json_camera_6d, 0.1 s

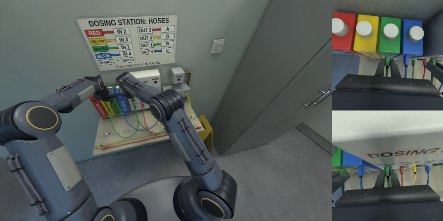R -241 -97 772, -15 24 96, 97 -17 20, 16. L -372 -74 750, -10 25 96, 97 -18 14, 16. Base. Camera 707, 0 -68 -73
{"right": {"position": [-0.241, -0.097, 0.772], "rotation": [-0.213, -0.955, 0.207, 0.965, -0.173, 0.196], "gripper": 0.016}, "left": {"position": [-0.372, -0.074, 0.750], "rotation": [-0.208, -0.952, 0.223, 0.973, -0.179, 0.144], "gripper": 0.016}, "base": [0.000, 0.000, 0.000]}

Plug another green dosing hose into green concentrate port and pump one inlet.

{"right": {"position": [-0.242, -0.103, 0.777], "rotation": [-0.211, -0.956, 0.202, 0.965, -0.172, 0.197], "gripper": 0.000}, "left": {"position": [-0.374, -0.079, 0.755], "rotation": [-0.208, -0.954, 0.217, 0.973, -0.179, 0.145], "gripper": 0.000}, "base": [0.000, 0.000, 0.000]}
